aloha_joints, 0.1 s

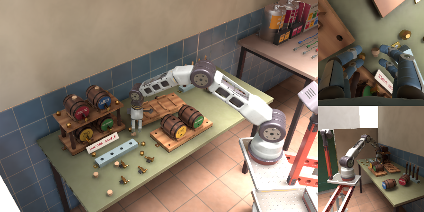R joints 21 53 72 0 51 -112, 963 -256 60, 7 -3 -100, -2 100 -3, 38, tips 18 -27 147, 18 27 147, -18 26 146, -18 -27 147. Torso joints 366. Base. Camera 925 1134 1329, -5 -78 -63, -100 6 0
[0.366, 0.918, 1.259, -0.005, 0.887, -1.951, 0.30, 0.018, -0.027, 0.147, 0.018, 0.027, 0.147, -0.018, 0.026, 0.146, -0.018, -0.027, 0.147, 0.366, 0.000, 0.000, 0.000]

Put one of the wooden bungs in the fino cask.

[0.362, 0.943, 1.229, -0.003, 0.947, -2.035, 0.30, 0.018, -0.028, 0.147, 0.018, 0.027, 0.147, -0.018, 0.026, 0.147, -0.018, -0.026, 0.147, 0.366, 0.000, 0.000, 0.000]
